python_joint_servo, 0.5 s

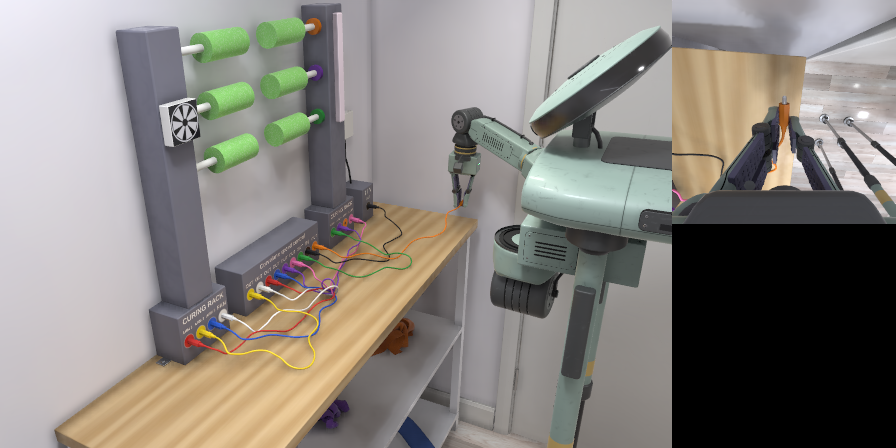R joints 94 104 -81 64 99 -104 59, 534 -539 89, 2 0 -100, -100 -6 -2, 11. Torso joints 579. Base. Camera 25 1091 753, 46 -79 -40, -87 -49 -3
arm.servo_j([1.640, 1.814, -1.405, 1.125, 1.731, -1.807, 1.036])
arm.gripper.move(0.011)
torso.move(0.579)
base.move(0.000, 0.000, 0.000)

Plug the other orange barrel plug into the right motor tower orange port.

arm.servo_j([1.602, 1.777, -1.332, 1.179, 1.783, -1.829, 0.793])
arm.gripper.move(0.000)
